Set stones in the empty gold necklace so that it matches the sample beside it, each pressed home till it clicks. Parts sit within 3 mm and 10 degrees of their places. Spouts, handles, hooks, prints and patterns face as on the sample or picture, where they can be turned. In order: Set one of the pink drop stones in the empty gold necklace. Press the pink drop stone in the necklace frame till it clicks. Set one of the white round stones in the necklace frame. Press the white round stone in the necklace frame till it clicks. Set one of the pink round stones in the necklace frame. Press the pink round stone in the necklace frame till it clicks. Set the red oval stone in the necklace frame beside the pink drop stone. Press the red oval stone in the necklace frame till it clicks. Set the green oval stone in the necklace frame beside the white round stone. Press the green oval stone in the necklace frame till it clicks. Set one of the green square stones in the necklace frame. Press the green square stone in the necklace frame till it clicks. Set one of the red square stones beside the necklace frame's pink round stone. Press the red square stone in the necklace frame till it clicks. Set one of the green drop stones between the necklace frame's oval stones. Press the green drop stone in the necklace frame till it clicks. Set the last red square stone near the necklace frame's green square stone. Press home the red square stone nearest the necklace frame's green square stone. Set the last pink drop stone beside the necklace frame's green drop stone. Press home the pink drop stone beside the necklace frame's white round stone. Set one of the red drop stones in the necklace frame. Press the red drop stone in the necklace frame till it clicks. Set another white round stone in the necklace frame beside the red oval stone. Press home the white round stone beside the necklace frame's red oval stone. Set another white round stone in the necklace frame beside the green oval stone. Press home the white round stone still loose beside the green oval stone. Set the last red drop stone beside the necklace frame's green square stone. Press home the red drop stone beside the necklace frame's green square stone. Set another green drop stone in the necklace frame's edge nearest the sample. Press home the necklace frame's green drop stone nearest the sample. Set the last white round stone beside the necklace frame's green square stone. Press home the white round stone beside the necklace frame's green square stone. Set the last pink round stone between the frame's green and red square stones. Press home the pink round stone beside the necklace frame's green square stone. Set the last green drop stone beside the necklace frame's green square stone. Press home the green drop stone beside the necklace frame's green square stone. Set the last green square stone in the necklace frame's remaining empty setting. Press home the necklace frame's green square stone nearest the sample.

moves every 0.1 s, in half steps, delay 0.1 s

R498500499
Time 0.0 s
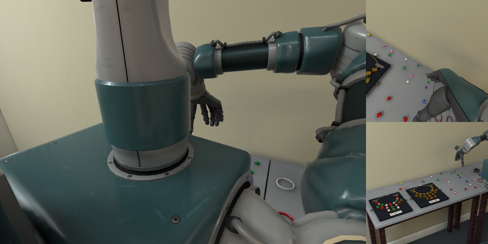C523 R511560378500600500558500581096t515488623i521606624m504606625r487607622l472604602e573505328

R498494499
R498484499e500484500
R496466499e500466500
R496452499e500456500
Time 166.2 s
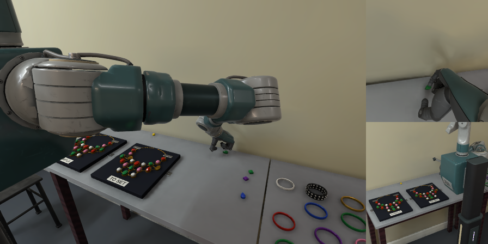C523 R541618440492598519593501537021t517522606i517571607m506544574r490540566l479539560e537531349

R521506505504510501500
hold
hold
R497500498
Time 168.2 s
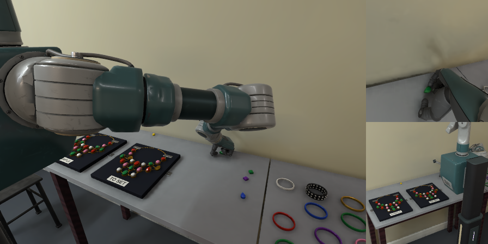C523 R540624439493597523595500530021t517522606i517571607m506544574r490540566l479539560e536535350

R504484501
R502482501
hold
hold
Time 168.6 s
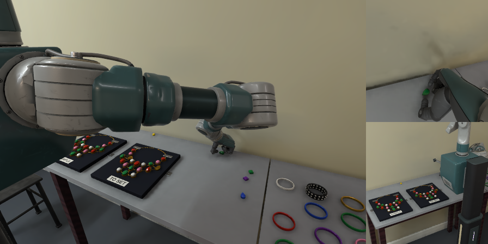C523 R541621439493597523595500530021t517522606i517571607m506544574r490540566l479539560e536534350

R498498499
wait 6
R498494496492488497500e501484506
R498490496485474494500t500502499i500497499m500500499r500500499l500500499
R497488498476460489500t500501500i500498500m501500500r500501500l499500500
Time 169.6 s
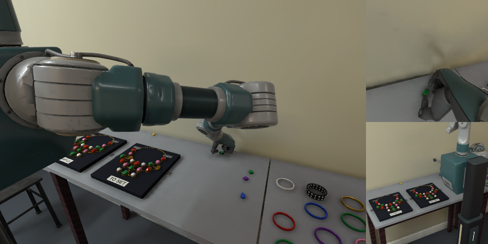C523 R541621439493598520594500533021t517522606i517571607m506544574r490540566l479539560e536533350

R495494497472450484500i500499500r500501500l500501500
R495496497472444481500t500503500i500497500m500500499r500500499l500500499
R495498497473444479500t500499500i500500501m500500501r500499500l501500500
R495498497475444476500t500502500i500498500m500500499r500500499e495480518
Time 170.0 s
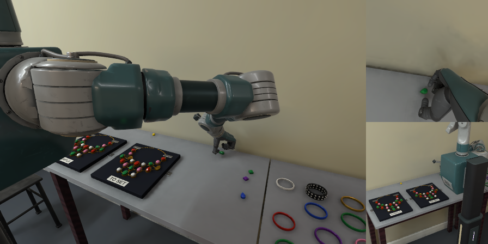C523 R541620438499600501579500561018t517524606i517569607m507544574r490541566l478539559e536528351

R493500496477444473500t501500500i500501500m500500501r500500501
R497498498481444470500t500501500
R497500501484444470500e500504500
R499500504487450472500
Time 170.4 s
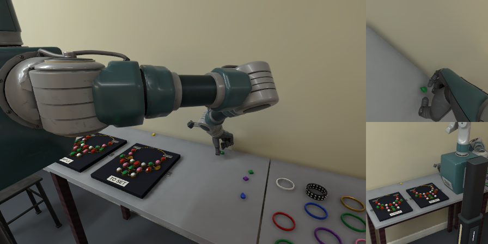C523 R542619437519597488549501587017t517525606i517569607m506544574r490540566l479539559e536524354

R501502506491456474500
R502500508496468481500
R502502508497478486500
R501502506
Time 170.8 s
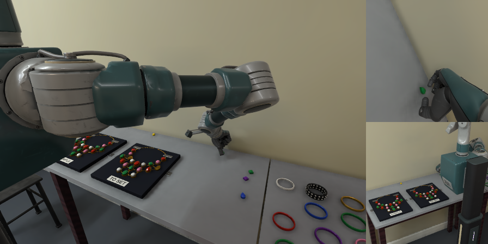C523 R543620438539592491520501598017t517525606i517569607m506544574r490540566l479539559e536525354

R499500502499496497500
hold
hold
R497508501502496501500t500502500i500498500
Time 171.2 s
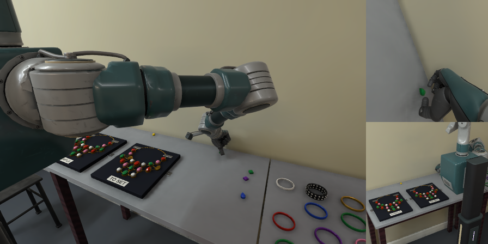C523 R544620439543590492515501599017t517525606i517569607m506544574r490540566l479539559e536525354

R497518501502492501500t501505500i501496500
R498518499502494501500i501496500
R498508499i500496500
Ri500496500
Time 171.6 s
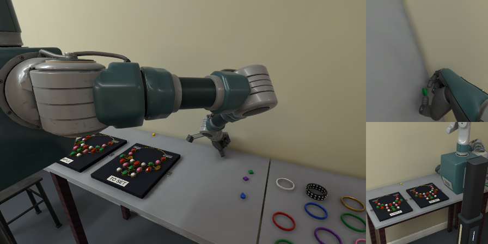C523 R544623439542591495511501599011t517529606i518566607m506544574r490540566l479539559e535527354

R497498501t500501500i500496500
Rt500502500i501496500
Rt500503500i501496500
Rt500503500i500496500
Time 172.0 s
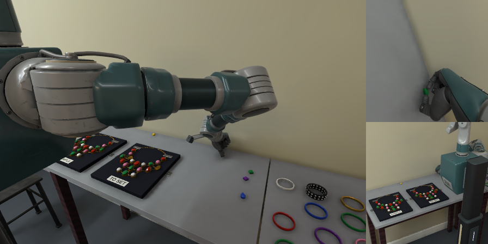C523 R544623440542591495512500599007t518531606i518561607m506544574r490540566l479539559e535527354

Rt500503500i500496500
Rt500499500i500499500
Rt500502498i500497498m500500499r500500499l500500499
Rt501504497i501495497m500500497r500500497l500500497
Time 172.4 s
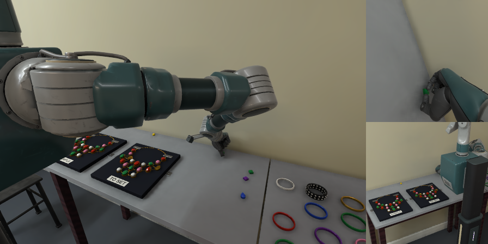C523 R544623440542591495512500599004t517532607i518559608m506544574r490540566l479539559e535527354

Rt501506497i501495497
Ri501493497m500500497r500500497
Rt500506498m500500497r500500497l501501498
Rt500506497m500500497l501501498
